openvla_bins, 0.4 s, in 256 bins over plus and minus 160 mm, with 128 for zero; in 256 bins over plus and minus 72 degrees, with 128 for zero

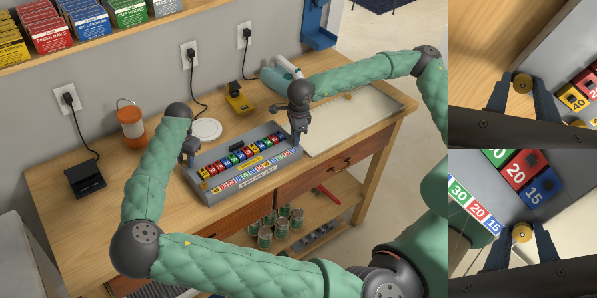R 252 -36 1409, 4 70 72, -10 -71 70, 31. L -131 45 1349, 3 69 72, 88 33 -35, 31. Base. Camera 1066, -3 -69 -72

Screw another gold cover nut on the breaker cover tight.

128 128 128 128 127 126 35 128 128 128 128 126 126 35 128 128 128
